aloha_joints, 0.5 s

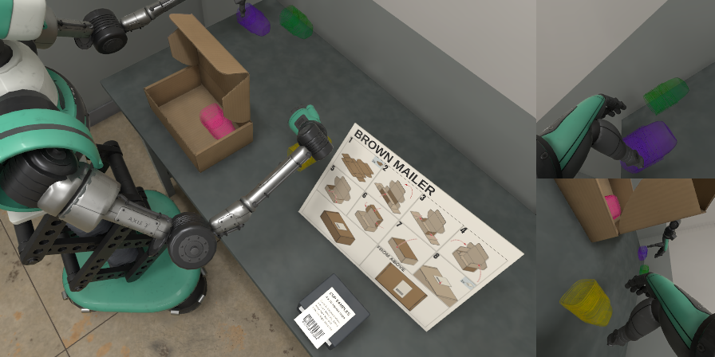R joints 44 36 -24 79 80 -71 -97, 614 -218 939, 57 7 -82, -11 99 1, 91, tips 15 -6 124, 21 100 125, 4 100 125, -13 100 122, -27 99 105. L joints 47 18 -11 64 4 -51 19, 730 335 931, 32 9 -94, -92 -23 -33, 92, tips 15 7 125, 21 -100 126, 4 -99 125, -12 -100 122, -28 -100 105. Torso joints 287. Base. Camera 201 -694 1794, 25 42 -87, 88 -48 2
[0.826, 0.311, -0.185, 1.120, 0.063, -0.890, 0.340, 0.95, 0.015, 0.007, 0.125, 0.021, -0.100, 0.126, 0.004, -0.099, 0.125, -0.012, -0.100, 0.122, -0.028, -0.100, 0.105, 0.773, 0.627, -0.415, 1.374, 1.402, -1.245, -1.694, 0.94, 0.015, -0.006, 0.124, 0.021, 0.100, 0.125, 0.004, 0.100, 0.125, -0.013, 0.100, 0.122, -0.027, 0.099, 0.105, 0.287, 0.000, 0.000, 0.000]

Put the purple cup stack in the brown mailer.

[0.786, 0.292, -0.190, 1.020, 0.040, -0.751, 0.356, 0.90, 0.015, 0.003, 0.125, 0.021, -0.095, 0.126, 0.004, -0.094, 0.125, -0.012, -0.095, 0.122, -0.028, -0.097, 0.106, 0.716, 0.588, -0.427, 1.276, 1.399, -1.179, -1.820, 0.87, 0.015, 0.000, 0.124, 0.021, 0.093, 0.125, 0.004, 0.095, 0.125, -0.013, 0.095, 0.122, -0.027, 0.094, 0.107, 0.287, 0.000, 0.000, 0.000]
